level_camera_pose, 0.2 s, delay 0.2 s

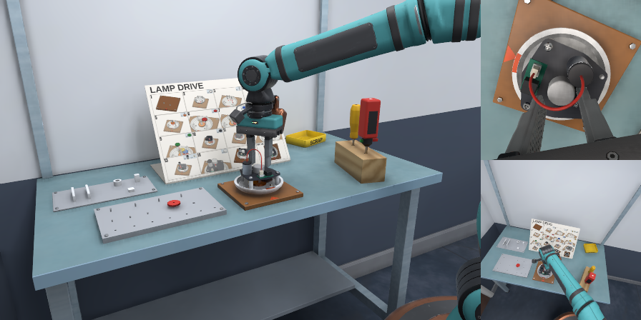R 43 322 954, 0 100 0, -87 0 49, 35. Base. Camera 410, -1 32 95, 100 3 0
R511580489500600500413500549035 B500500500

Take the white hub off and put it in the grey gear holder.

R511584489500600500413500549035
